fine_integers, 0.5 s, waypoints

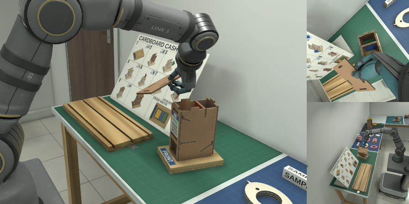R 530 86 207, -1 94 -35, 29 -33 -90, 1, tips 13 32 104, 18 46 105, 3 46 105. Base. Camera 34 -547 473, 52 76 -38, 83 -56 3
53011,8623,20733,-19102,-2863,-1918,126,1257,3227,10441,1813,4612,10538,329,4614,10532,0,0,0

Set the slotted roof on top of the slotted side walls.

56275,-1109,20095,-16412,1641,-2171,0,1349,4088,10157,1762,4102,10348,352,4239,10354,14,2,0
